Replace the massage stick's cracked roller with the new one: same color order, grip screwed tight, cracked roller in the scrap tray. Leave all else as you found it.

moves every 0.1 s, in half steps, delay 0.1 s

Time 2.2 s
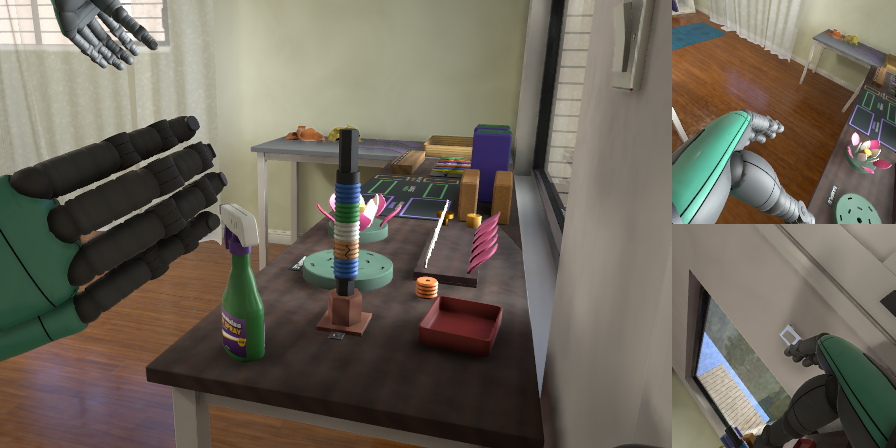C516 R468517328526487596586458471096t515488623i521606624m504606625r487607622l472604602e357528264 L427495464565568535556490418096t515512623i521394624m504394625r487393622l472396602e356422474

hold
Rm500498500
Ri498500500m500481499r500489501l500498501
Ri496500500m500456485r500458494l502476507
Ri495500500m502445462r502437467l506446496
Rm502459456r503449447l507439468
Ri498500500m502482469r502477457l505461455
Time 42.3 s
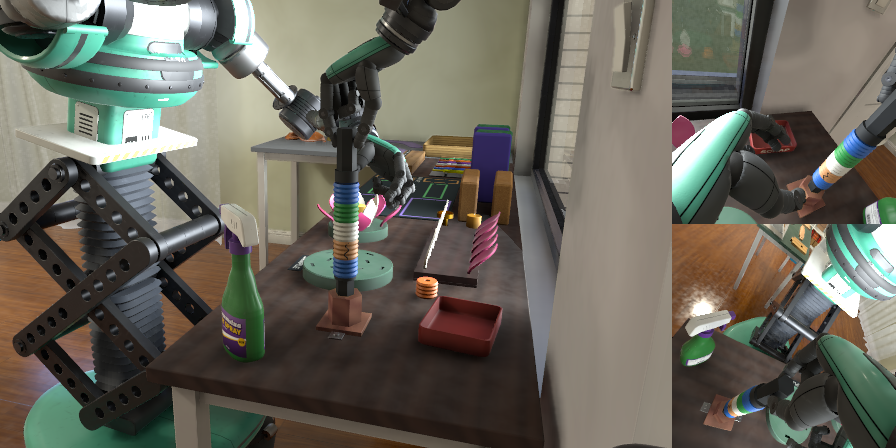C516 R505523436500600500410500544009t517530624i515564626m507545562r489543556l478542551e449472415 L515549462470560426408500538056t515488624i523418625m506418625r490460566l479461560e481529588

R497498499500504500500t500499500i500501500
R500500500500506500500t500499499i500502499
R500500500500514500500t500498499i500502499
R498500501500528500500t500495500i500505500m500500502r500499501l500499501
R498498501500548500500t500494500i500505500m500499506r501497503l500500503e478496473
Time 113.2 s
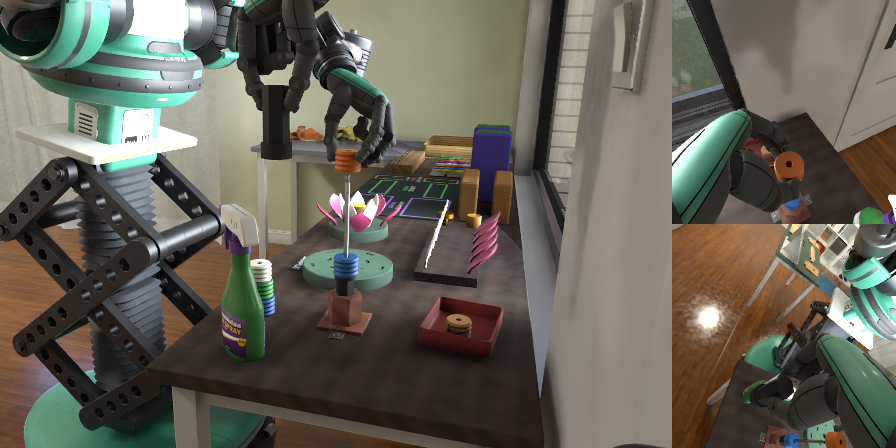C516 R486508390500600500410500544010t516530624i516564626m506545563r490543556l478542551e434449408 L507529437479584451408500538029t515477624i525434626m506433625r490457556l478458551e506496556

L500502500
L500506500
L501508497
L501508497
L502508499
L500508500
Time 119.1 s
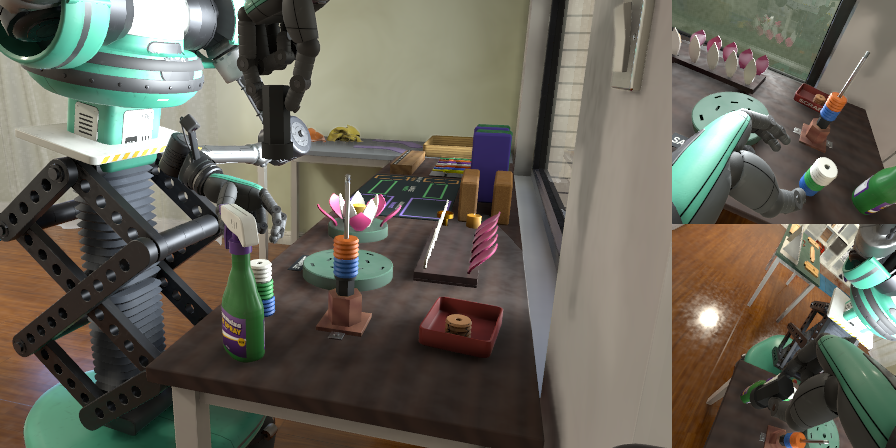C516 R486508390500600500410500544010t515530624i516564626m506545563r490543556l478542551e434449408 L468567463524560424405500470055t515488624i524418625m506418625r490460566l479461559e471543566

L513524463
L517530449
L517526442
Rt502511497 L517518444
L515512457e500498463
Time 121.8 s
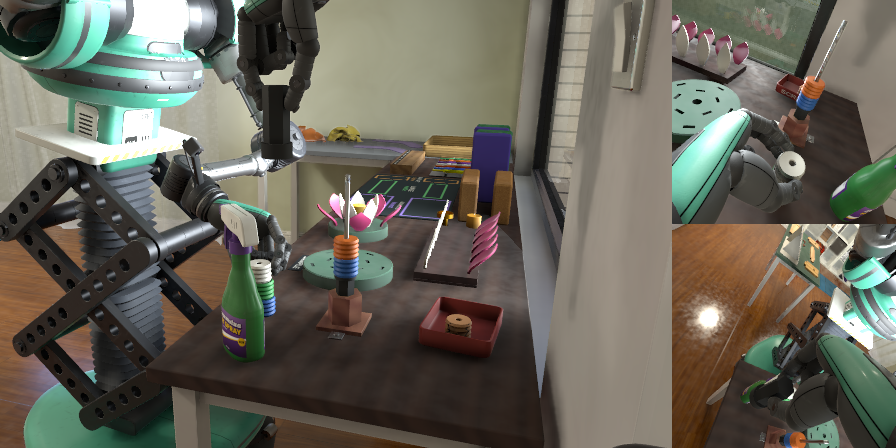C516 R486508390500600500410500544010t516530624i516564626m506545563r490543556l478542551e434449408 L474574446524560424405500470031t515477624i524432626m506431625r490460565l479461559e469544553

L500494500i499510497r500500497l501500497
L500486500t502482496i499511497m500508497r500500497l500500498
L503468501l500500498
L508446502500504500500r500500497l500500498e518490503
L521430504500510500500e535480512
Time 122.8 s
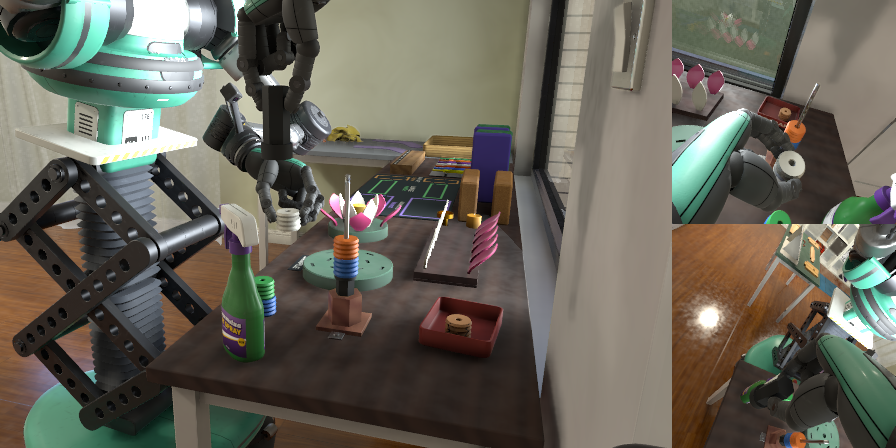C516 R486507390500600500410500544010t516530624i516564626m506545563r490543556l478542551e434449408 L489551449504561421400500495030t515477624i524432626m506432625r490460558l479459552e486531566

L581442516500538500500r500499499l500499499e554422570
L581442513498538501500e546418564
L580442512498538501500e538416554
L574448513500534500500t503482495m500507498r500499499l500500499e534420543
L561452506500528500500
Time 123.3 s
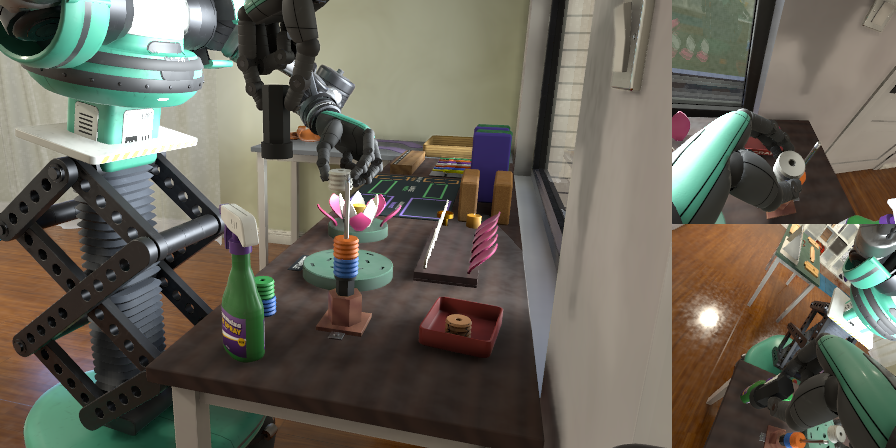C516 R486508390500600500410500544010t516530624i516564626m506545563r490543556l478542551e434449408 L508536452478561423404500527030t515477624i524432626m506432625r490459557l478458551e497511581

L542456492500522500500
L521460484500514500500
L505472481500508500500
L497482486
L498494492
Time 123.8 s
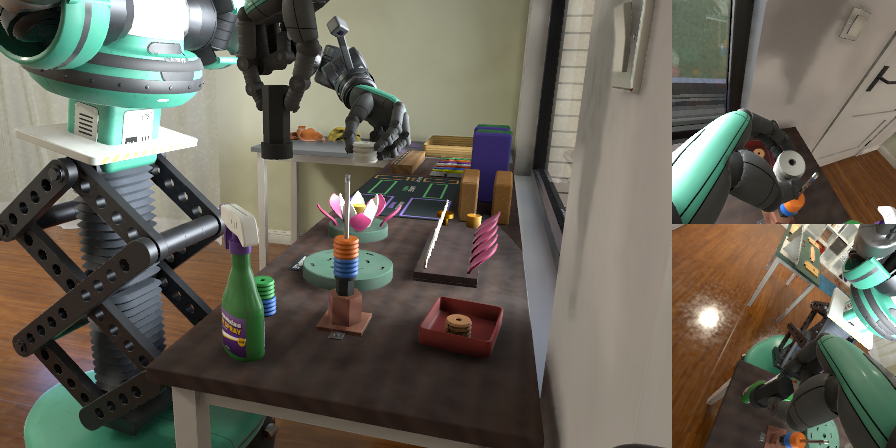C516 R486508390500600500410500544010t516530624i516564626m506545563r490543556l478542551e434449408 L513527449469560426408500539030t515477624i524432626m507432625r490458556l478458551e501503579

hold
L500500500
hold
L495500496
L491500489
L484502477501500502500
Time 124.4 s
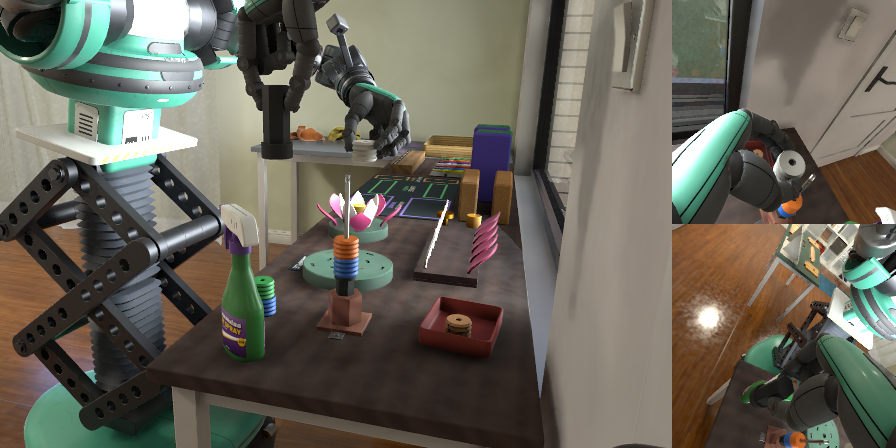C516 R486508390500600500410500544010t516530624i516564626m506545563r490543556l478542551e434449408 L512527448470561426408500538030t515477624i524432626m507432625r490458556l478458551e502503578

L475504461e507506459
L472506456504500502500
L477504465
L485504478
hold
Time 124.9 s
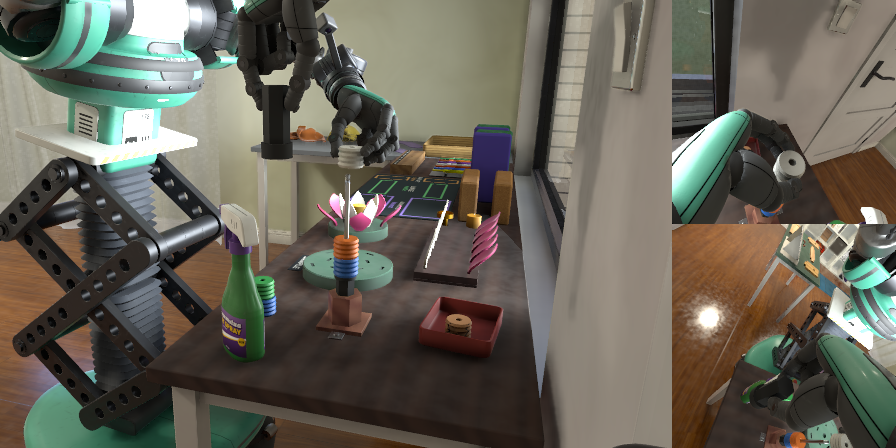C516 R486508390500600500410500544010t516530624i516564626m506545563r490543556l478542551e434449408 L507529439469561428408498538030t515477624i524432626m507432625r490458556l478458551e503505569

hold
hold
hold
L501502497
L502506496
L501508495
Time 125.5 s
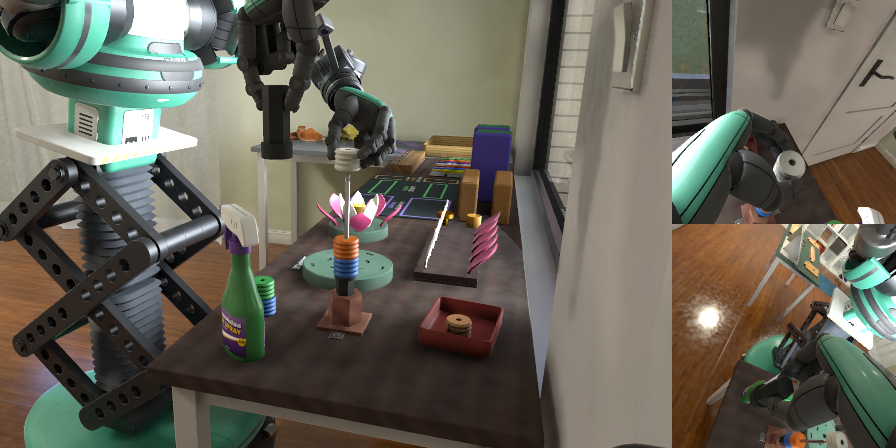C516 R486508390500600500410500544010t516530624i516564626m506545563r490543556l478542551e434449408 L507529438469561428408498538030t515477624i524432626m507432625r490458556l478458551e503506568

L500508496
L499508498
L498508501
hold
hold
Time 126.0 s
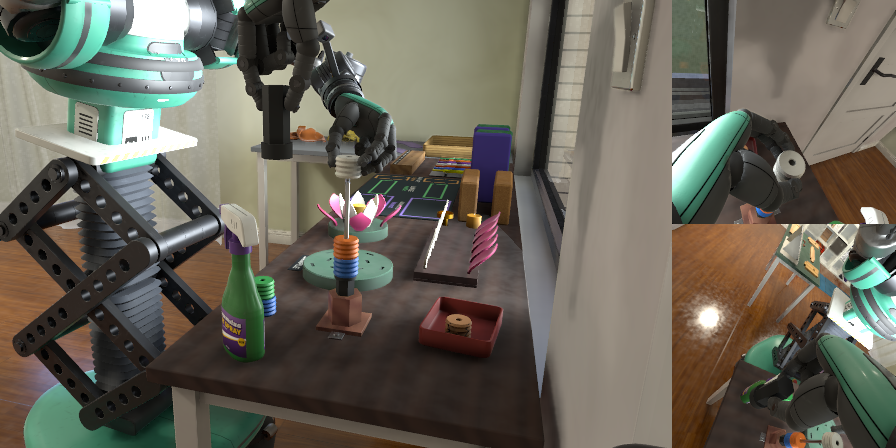C516 R486508390500600500410500544010t516530624i516564626m506545563r490543556l478542551e434449408 L507531438469561428408498538030t515477624i524432626m507432625r490458556l478458551e502507568

Rt501510498i502488496
Lt503482496i498512497r500499500
L500502500
L501508502
L499518503
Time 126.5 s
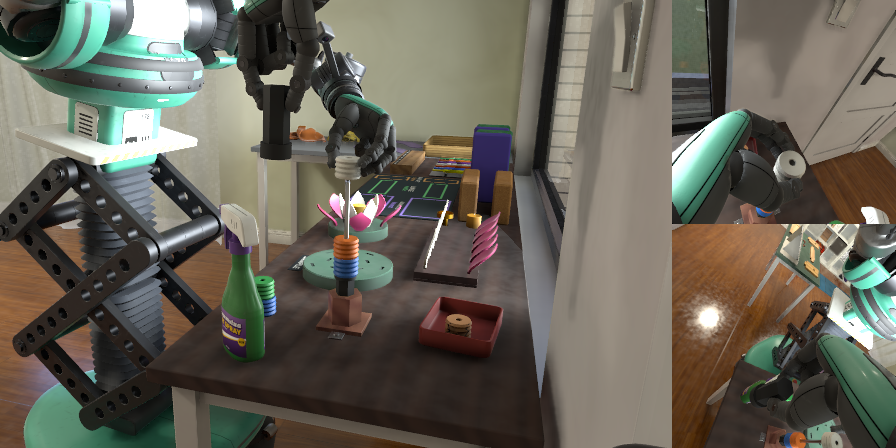C516 R486508390500600500410500544010t516529625i516562625m506545563r490543556l478542551e434449408 L507532438469561428408498538030t516477624i524432626m507432625r490457556l478458551e502507568

L499536503
Rt501512497i500490497 L498554501
L498576501t500481495m499505499e486530499
L500568500e485528497
L498560501e486526499
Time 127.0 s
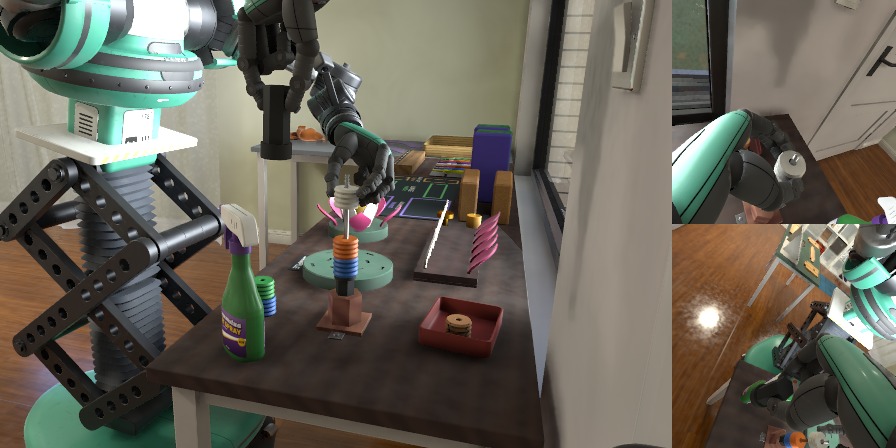C516 R486508390500600500410500544010t516529625i515563625m506545563r490543556l478542551e434449408 L507546438469561428408498538030t516477624i524432626m506432625r490457556l478458551e499513568

L498550501
L500532500
L500518500
hold
hold
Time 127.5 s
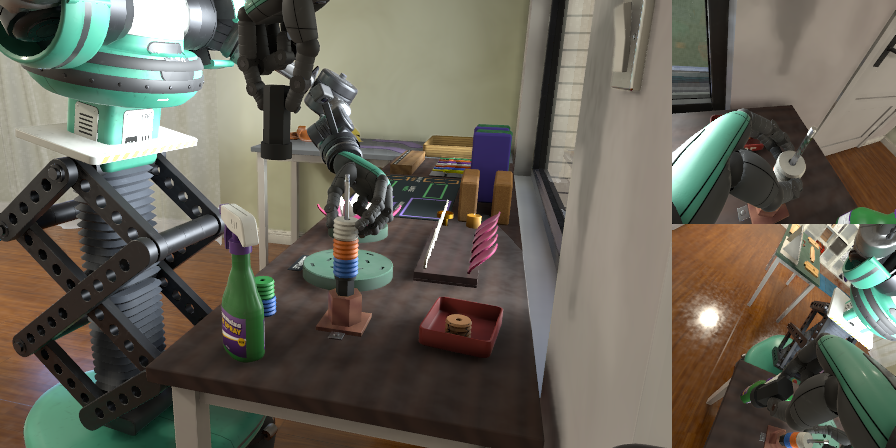C516 R486508390500600500410500544010t516529625i515563625m506545563r490543556l478542551e434449408 L507554438469561428408498538030t516477624i524432626m506432625r490457556l478458551e497517567

hold
L500500500500498500500t501491498i499506498m500503499
Lt500501500i500501500m500501500
Li500499500m500499500
Lt500501500i500498500m500498500
Lt500501500i500497500m500497500
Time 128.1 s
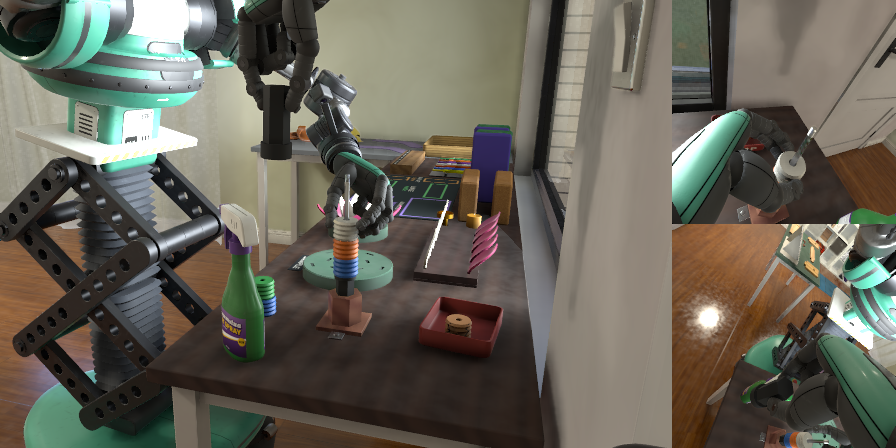C516 R486508390500600500410500544010t516529625i515563625m506545563r490543556l478542551e434449408 L507554438469561427407498538033t516479625i524431626m506431626r490457556l478458551e497518567

Lt500502500i500497500m500497500
Lt500507500i500491500m500492500r500501502l500501503
L499498503t500510500i500489500m500489500r500502506
L503496510t499507500r500501505l501502506
L506494519l501501504
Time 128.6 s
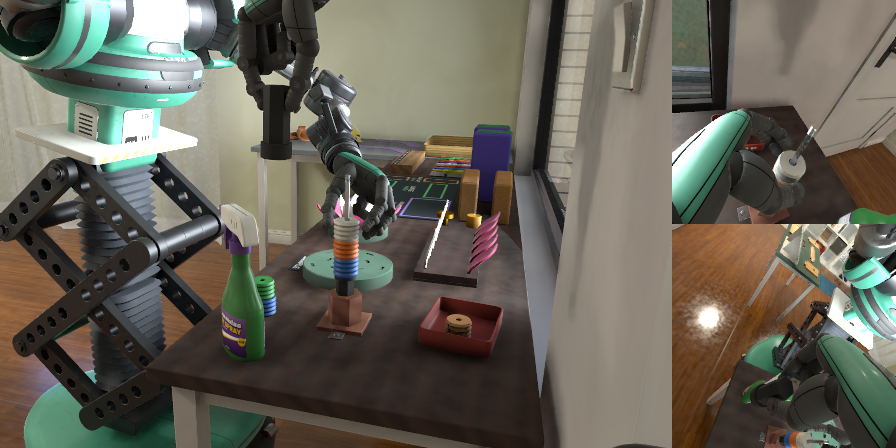C516 R486508390500600500410500544010t516529625i515563625m506545563r490543556l478542551e434449408 L507554438469561427407498538052t516487625i524420626m506421626r490459560l478459553e497517568

L513490534r500500502l500500503
L513488548500498500500r500500502l500500502
L501496550500494500500
L480508541500486500500r500500502e481516536
L456522532500478500500l501500501
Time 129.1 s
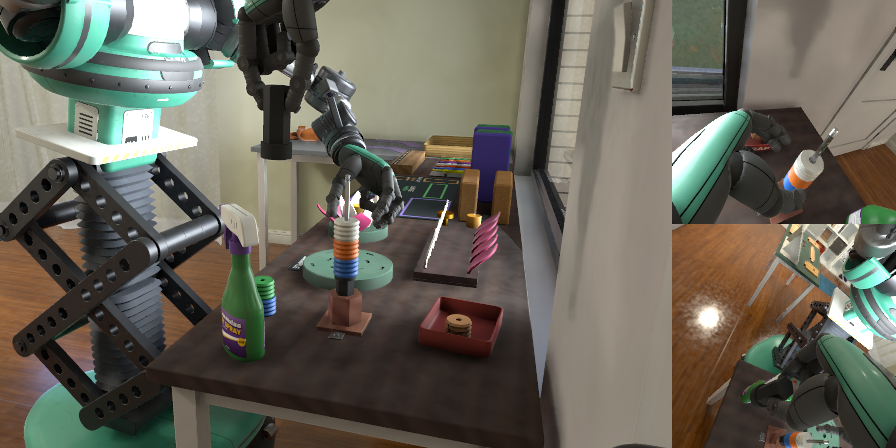C516 R486508390500600500410500544010t516529625i515563625m506545563r490543556l478542551e434449408 L509552448472562426406498535056t515488625i524418626m506418626r490459563l478460558e495517578

L436530525499472498500r500500502
L423536526499466498500r500501501l500500501
L418538526499464498500r500501501e437570495
L415540525499462498500e435566487
L414540524499462498500e431564480
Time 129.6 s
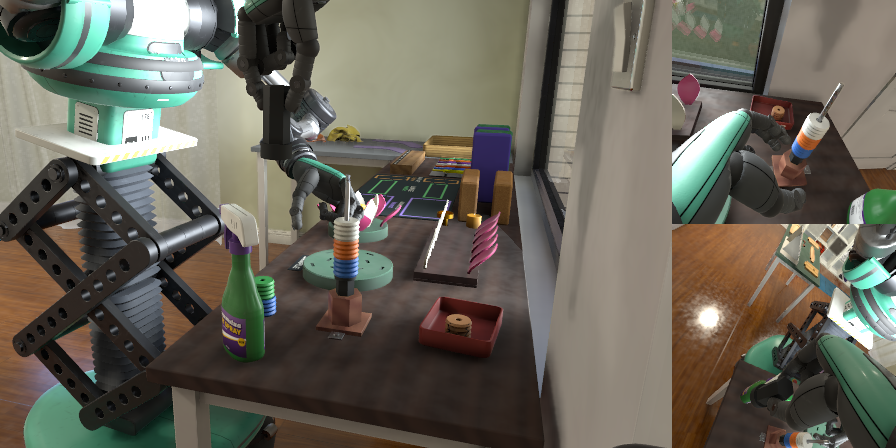C516 R486507390500600500410500544010t516529625i515563625m506545563r490543556l478542551e434449408 L493561455493561421400499508056t515488625i524418626m506418626r490460566l478461559e481534579

L414540524499462498500e424560477
L417542524499464498500e424554472
L424536520499468498500e430544474
L437530518500472500500e439534475
L456520511500480500500
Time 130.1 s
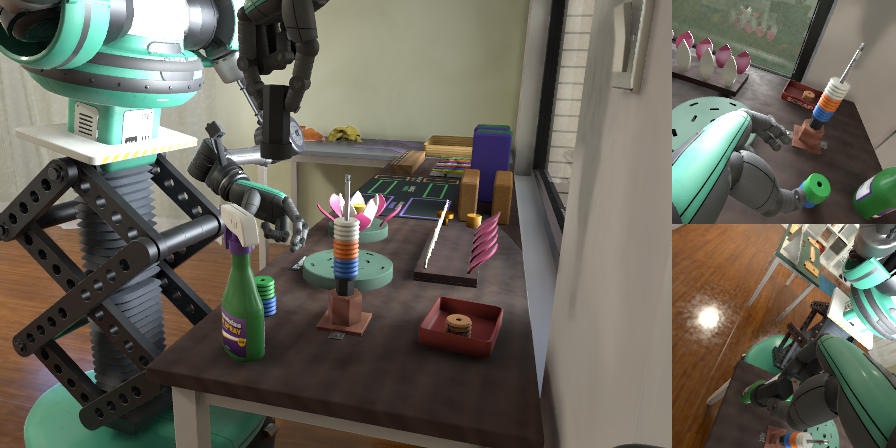C516 R486508390500600500410500544010t516529625i515563625m506545563r490543556l478542551e434449408 L473571461518560422403501477056t515488625i524418626m506418626r490460566l478461559e463546573

L474514508500488500500
L488506502
hold
hold
L500500500
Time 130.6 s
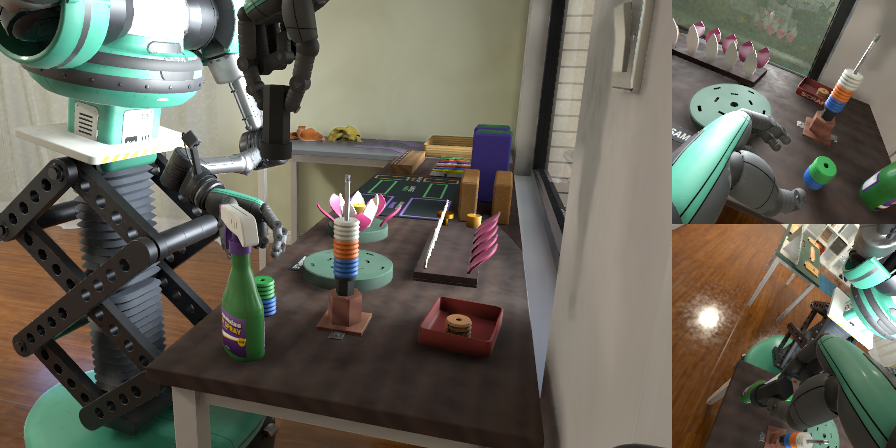C516 R486508390500600500410500544010t516529625i515563625m506545563r490543556l478542551e434449408 L469573463524560424405500470056t515488625i524418626m506418626r490460566l478461559e459548572

hold
L502506492
L508514482
L516524463
L520530450
L520526442
L519520445e502502448
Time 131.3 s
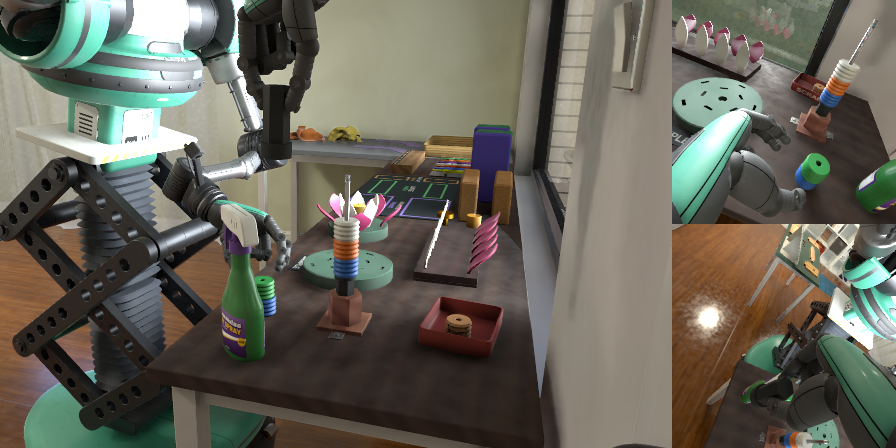C516 R486508390500600500410500544010t516529625i515563625m506545563r490543556l478542551e434449408 L472579454524560424405500470056t515488625i524418626m506418626r490460566l478461559e458549563

L515512457e506500458
Rt500512496i502490497 L510506469
hold
L500498496
L500498500
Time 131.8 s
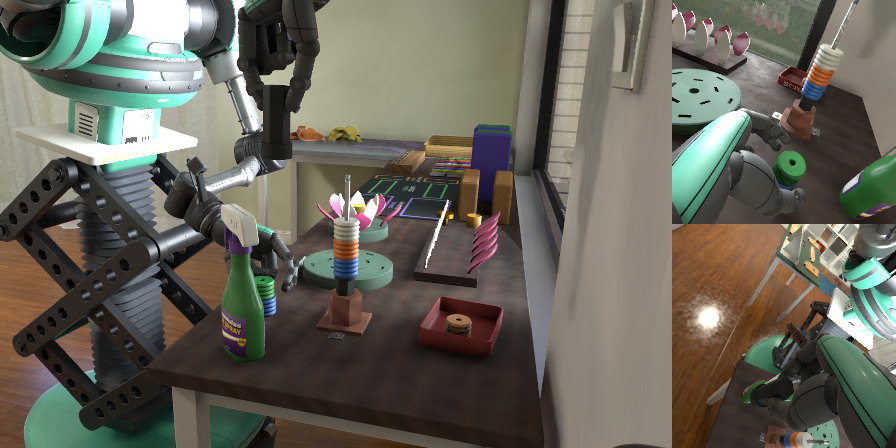C516 R486508390500600500410500544010t515529624i516563625m506545563r490543556l478542551e434449408 L475581446524560424405500470056t515488625i524418626m506418626r490460566l478461559e459549557

hold
Lt500497500i500502500m500503500
L500500500500498500500t500495500i500505500m500505500
Lm500505500
Lt500496500i500506500m500505500
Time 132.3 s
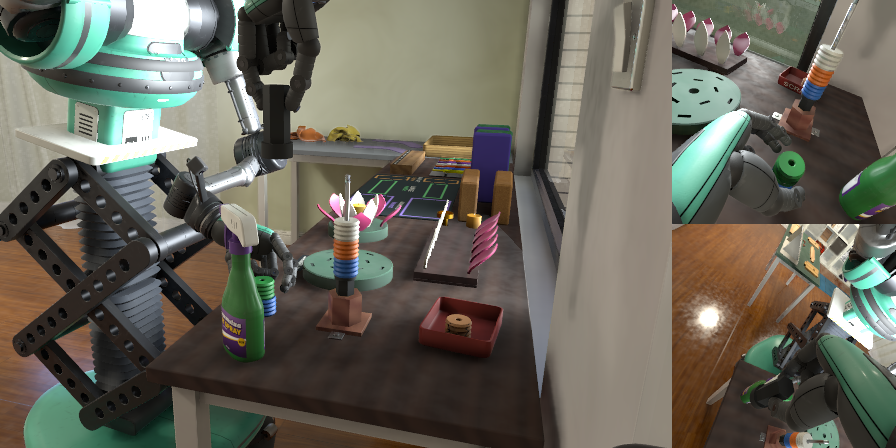C516 R486508390500600500410500544010t515529624i516563625m506545563r490543556l478542551e434449408 L475581446525560424405500469048t515485625i524422626m506422626r490460566l478461559e458549556

Lt500496500i500506500m500506500
Lt500496500i500506500m500506500
Lt500496500i500507500m500506500
Lt500496500i500507500m500506500
Lt500495500i500507500m500506500
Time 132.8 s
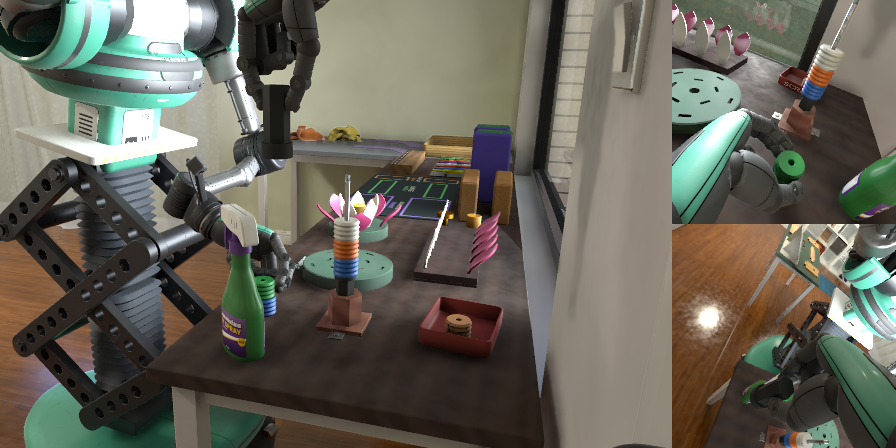C516 R486508390500600500410500544010t515529624i516563625m506545563r490543556l478542551e434449408 L475581446525560424405500469034t515480625i524431626m506431626r490460566l478461559e458549556

Lt500500499m500501500
Lt500493499i499504499m500503499
Rt502511497 Lt501485497i499506498m500505498r500500497l501500498
Lt502480496i498508497m500507497
Lm500507497r500500497l501500497
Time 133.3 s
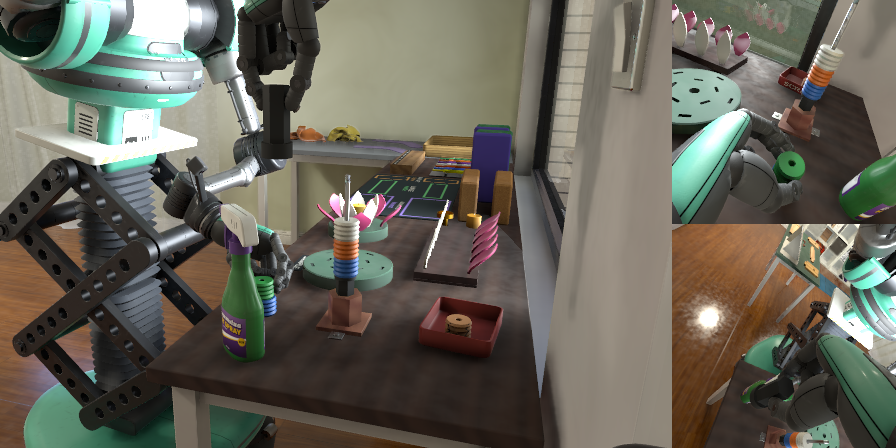C516 R486508390500600500410500544010t516529624i516563625m506545563r490543556l478542551e434449408 L475581446525560424405500469031t515478624i524433626m506432626r490460564l479460558e458549556

Lt502481496i498510498m500509497r500500497
Li499510497l500500498
L500494500r500500497l500500498
L500484500
L503468501500502500500r500500497l500499498
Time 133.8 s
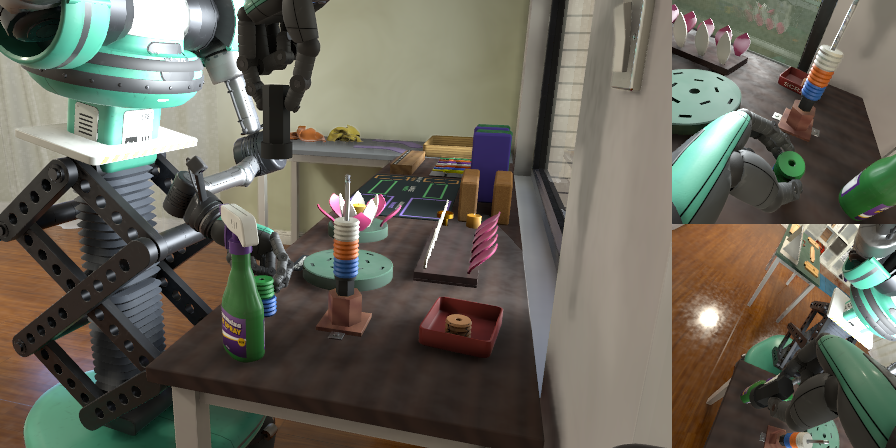C516 R486508390500600500410500544010t516529624i516563625m506545563r490543556l478542551e434449408 L475580446525561424405500469030t515478625i524434625m506433625r491460560l479460554e458549556

L508446502500504500500
L519430505500510500500r499499498l500499498e532488516
L536420507500518500500e553478527
L557420511500526500500e568468542
L571422512500534500500r500499499l500499499e576456556
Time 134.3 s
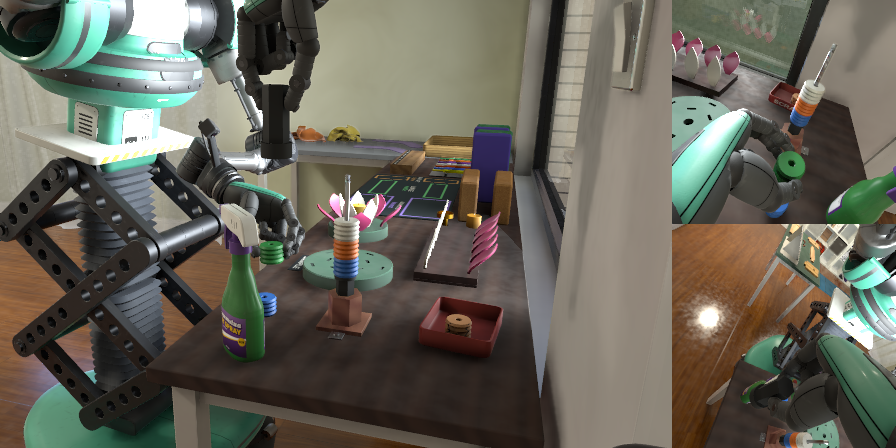C516 R486508390500600500410500544010t516529624i516563625m506545563r490543556l478542551e434449408 L482563447515561422402500481030t515478625i524434625m506433625r490459557l478459552e468545562

L578428515500538500500e577446562
L580428514497538499500e577436562
L578430515498538501500r500498499l500500499e573428559
L580428514500538500500e568418553
L578430515500538500500e562414548
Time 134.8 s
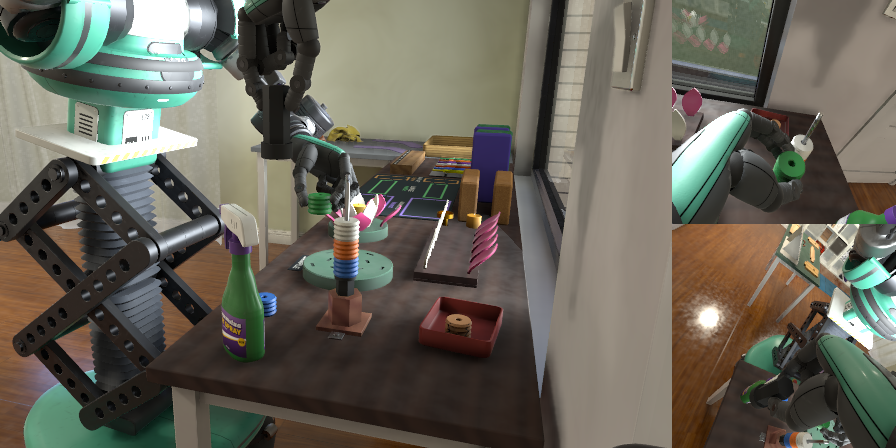C516 R486508390500600500410500544010t516529624i516563625m506545563r490543556l478542551e434449408 L501544451489561421401500514030t515478625i524434625m506433625r490457556l478458551e487528577

L574434513500536500500e554414538
L561440506500530500500e543424524
L543444494500522500500
L521458484501514502500
L502470480
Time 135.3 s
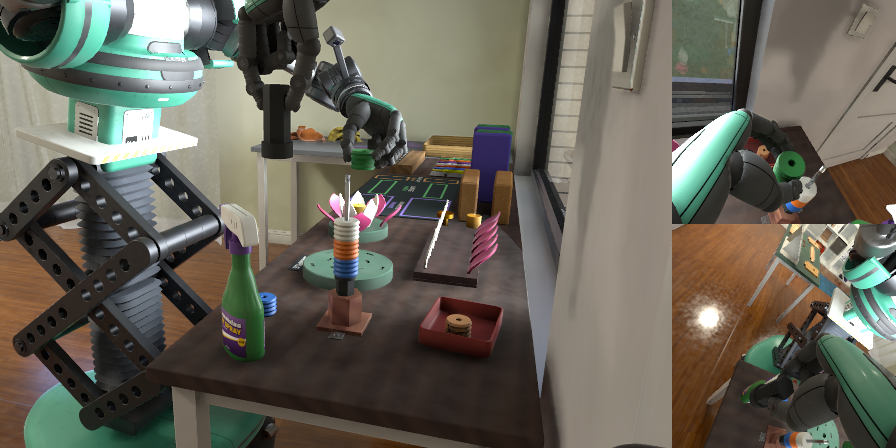C516 R486508390500600500410500544010t516529624i516563625m506545563r490543556l478542551e434449408 L513529451471561426407500537030t515478625i524434625m506433625r490457556l478458551e497511580

L496482484500502500500
hold
hold
hold
L495500491
L488502479503500501500
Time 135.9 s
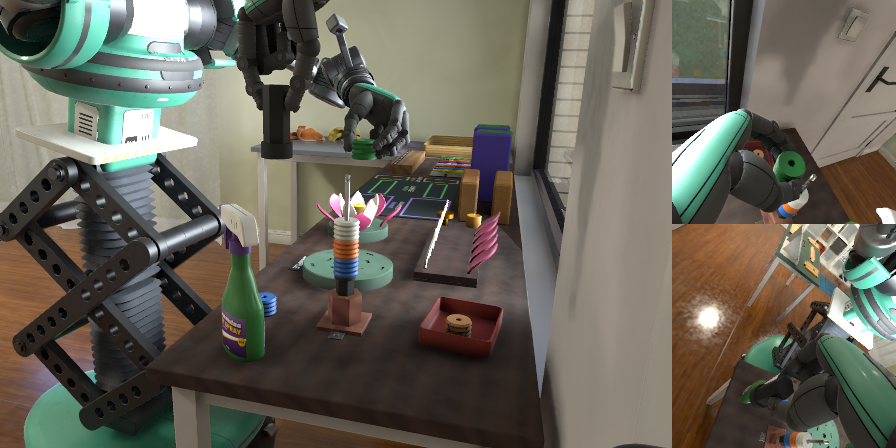C516 R486508390500600500410500544010t516529624i516563625m506545563r490543556l478542551e434449408 L513527449470561426407500538030t515478625i524434625m506433625r490457556l478458551e498511578

L479506464505500501500
L474506455507500500500
L476506458506500499500
L483504471504500500500
L492502486
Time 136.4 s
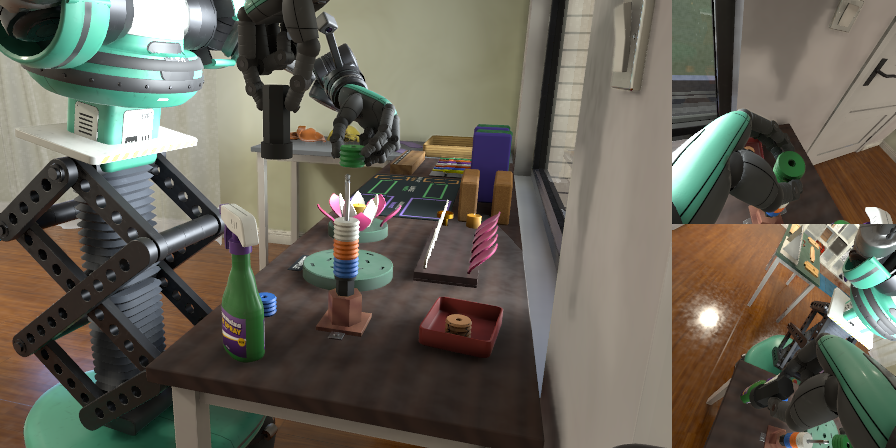C516 R486508390500600500410500544010t516529624i516563625m506545563r490543556l478542551e434449408 L508529440470564429408498538030t515478625i524434625m506433625r490457556l478458551e499513567

hold
L498498501
hold
hold
hold
L499504498e503494498
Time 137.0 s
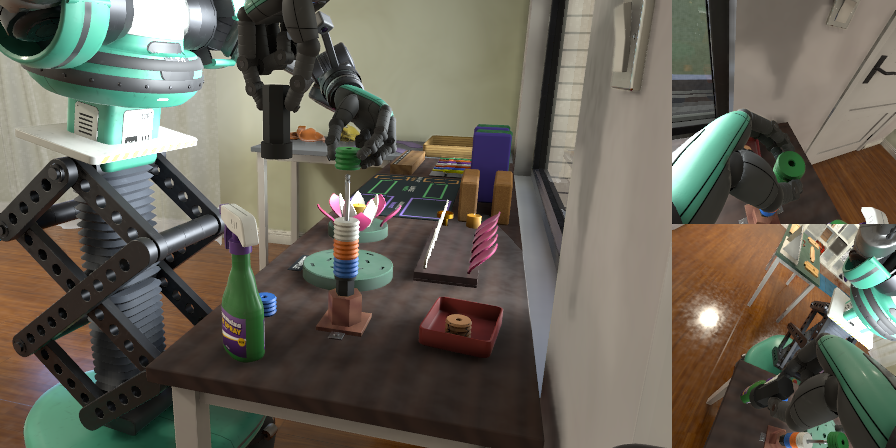C516 R486508390500600500410500544010t516529624i516563625m506545563r490543556l478542551e434449408 L507529438470564429407498538030t515478625i524434625m506433625r490457556l478458551e499513566

L500506496
L500508496
L500506496
L501508497
L501508502
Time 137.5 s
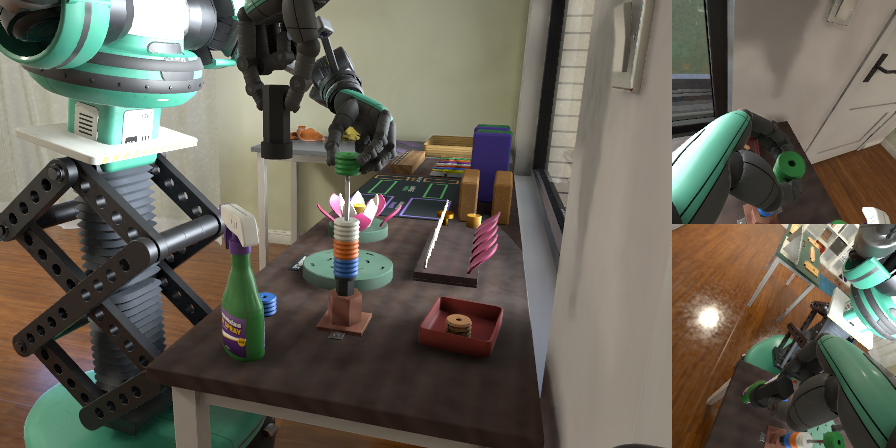C516 R486508390500600500410500544010t516529624i516563625m506545563r490543556l478542551e434449408 L507531437470564429407498538030t515478625i524434625m506433625r490457556l478458551e499513566

hold
hold
hold
L498508501
L498520501
L498542501
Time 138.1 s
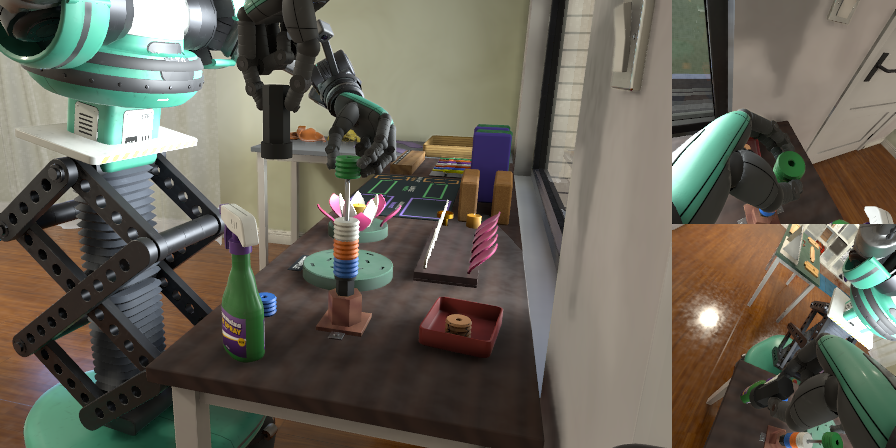C516 R486508390500600500410500544010t516529624i516563625m506545563r490543556l478542551e434449408 L507533438470564429407498538030t515478625i524434625m506433625r490457556l478458551e499514566

L500556500
L499570503
L499552498t499480495i499509498
L497534499
L498520501
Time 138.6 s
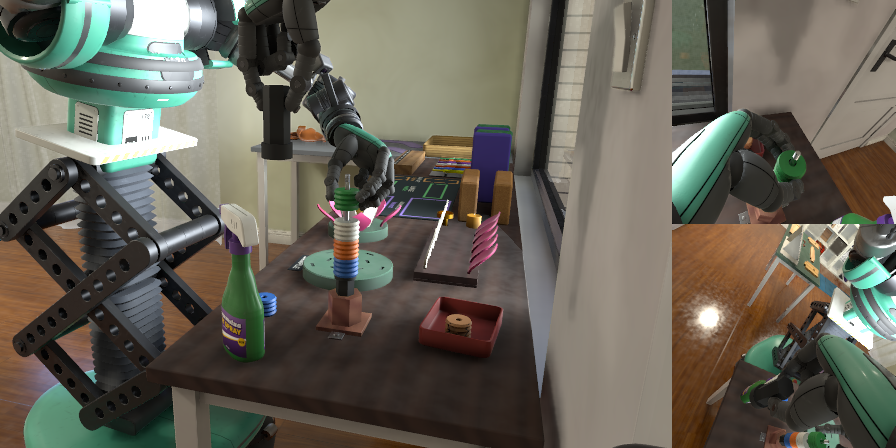C516 R486508390500600500410500544010t516529624i516563625m506545563r490543556l478542551e434449408 L507546438469564430408498538030t516478625i525434625m506433625r490457556l478458551e495520567

hold
hold
L500500500
hold
Lt501485497i499507499m499507498
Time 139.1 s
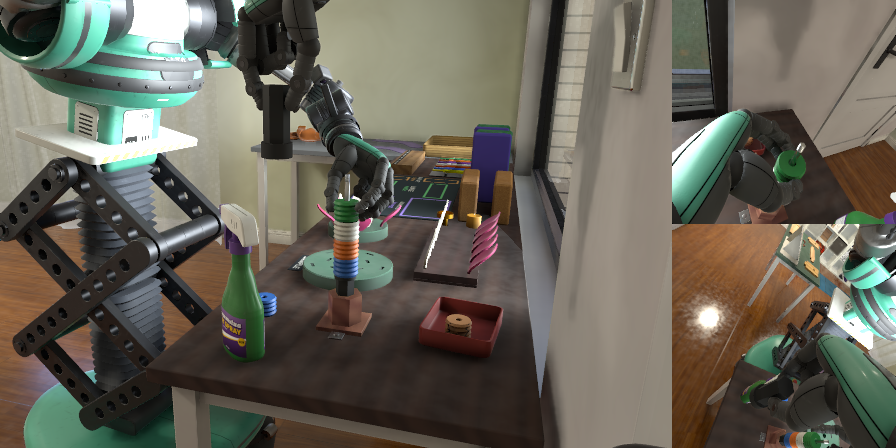C516 R486508390500600500410500544010t516529624i516563625m506545563r490543556l478542551e434449408 L507547438470564429407498538030t515478625i525434626m506433626r490457556l478458551e495521567

Lt500495499i500502499m500502499
L500498500500498500500t500501500i500499500m500499500
Lt500501500
L498500501500502500500t500502500i500498500m500498500e504492500
L498500501t500502500i500498500m500498500
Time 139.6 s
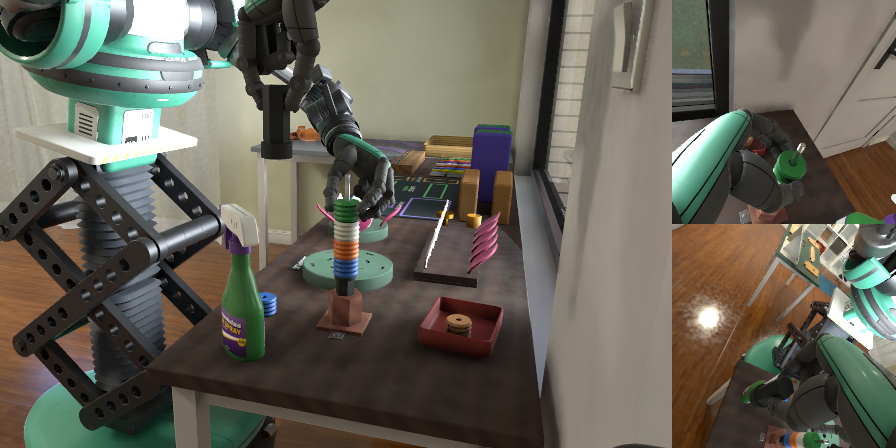C516 R486508390500600500410500544010t516529624i516563625m506545563r490543556l478542551e434449408 L507547438470564429407498538034t515480625i525432626m506431626r490457556l478458551e495520566

Lt500505500i500493500m500493500r500501501l500501501
Lt500509500i499488500m500489500r500501502
L501498502i499488500m500489500r500502506l501502505
L505496509t500504500r500501504l501501504
L508494518r500501507l501502504
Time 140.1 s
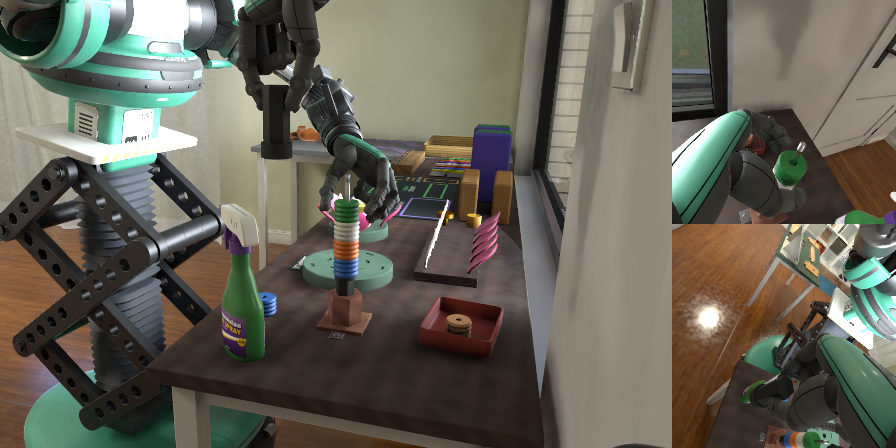C516 R486508390500600500410500544010t516529624i516563625m506545563r490543556l478542551e434449408 L507547438469564430408498538056t515489625i524418626m506418626r490459560l478460555e495520567

L511490535500498500500l501501503
L512490549t500499500r500501504
L500502548500492500500l500500502
L482516540499486498500r500500501
L456536532499478498500l500500501e461544525
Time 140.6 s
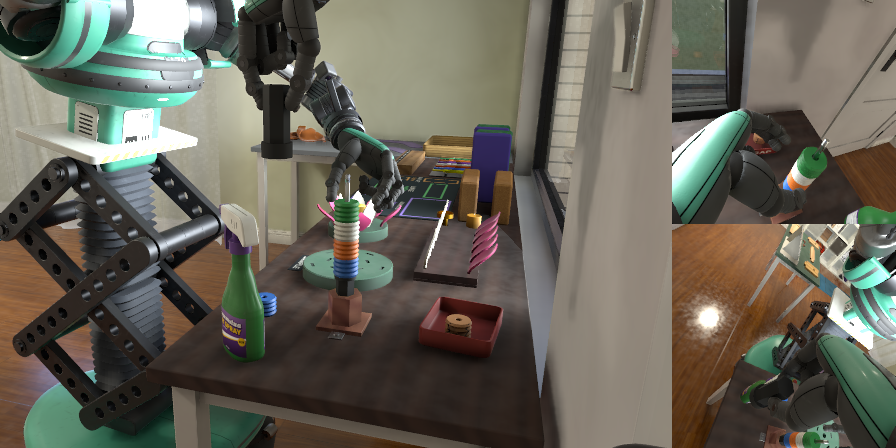C516 R486507390500600500410500544010t516529624i516563625m506545563r490543556l478542551e434449408 L508547449474564428406498533056t515488625i524418626m506417626r490460566l479462558e493520577

L439550526497472499500l500499501e449560515
L424560525497466499500e432572507
L418564526497464499500e420576502
L416564527497462499500e415570496
L416566527497462499500e412564491
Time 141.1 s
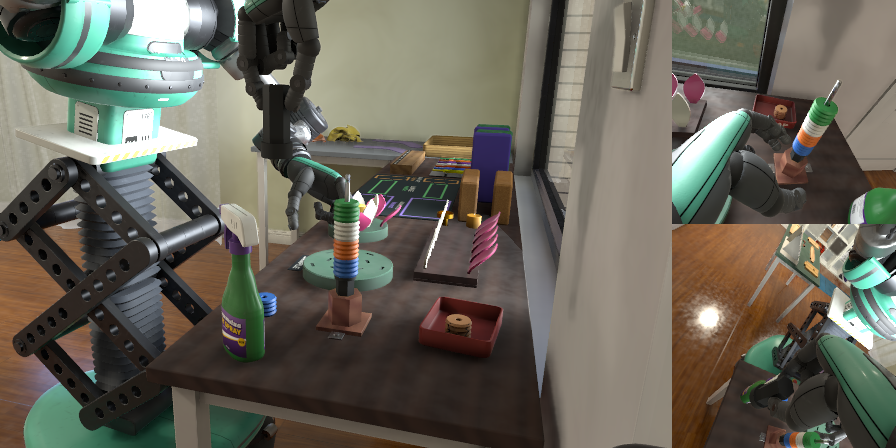C516 R486508390500600500410500544010t516529624i516563625m506545563r490543556l478542551e434449408 L491562456496563422400499505056t515488625i524418626m506417626r490460566l478461559e476537579

L415566525496462498500e411556486
L417566524497464499500e413548481
L427558521497468499500e422538480
L439546519499472498500e436528481
L457532513499480498500
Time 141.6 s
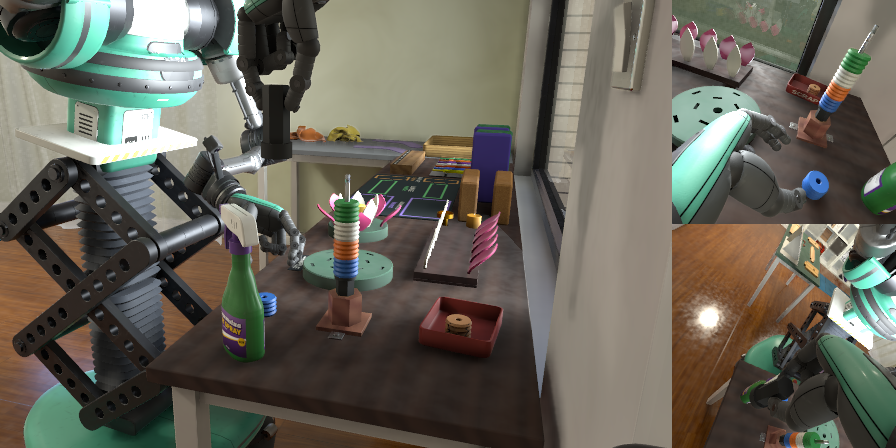C516 R486508390500600500410500544010t516529624i516563625m506545563r490543556l478542551e434449408 L473578462520561423403500475056t515488625i524418626m506417626r490460566l478461559e456548575

L473520509500488500500
Rt503511497i501490497 L488510502500494500500
L496504500
hold
Rt500511497
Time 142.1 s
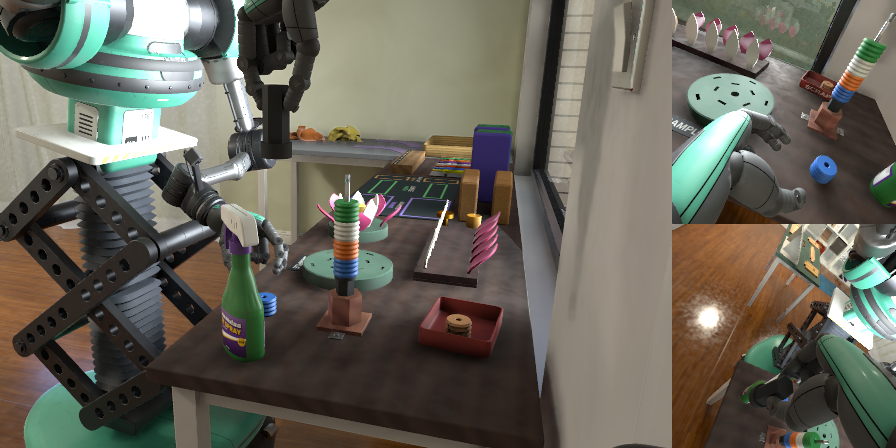C516 R486508390500600500410500544010t518529624i515563625m506545563r490543556l478542551e434449408 L469581463525560424405500469056t515488625i524418626m506417626r490460566l478461559e452550574

L502500499
L505506493
L508512482
L516522463
L521530449
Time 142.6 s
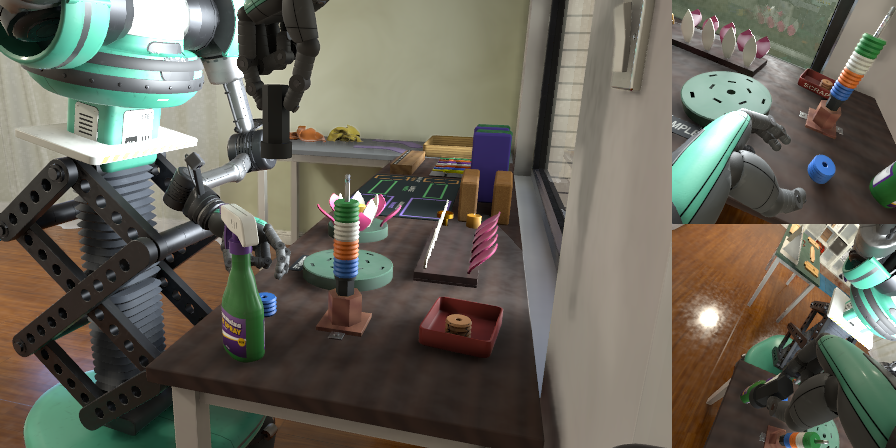C516 R486507390500600500410500544010t517529624i515563625m506545563r490543556l478542551e434449408 L471583459525560424405500469056t515488625i524418626m506417626r490460566l478461559e452550570

L522528441
L519520445e506500446
L514510455
L510504469
L504502484
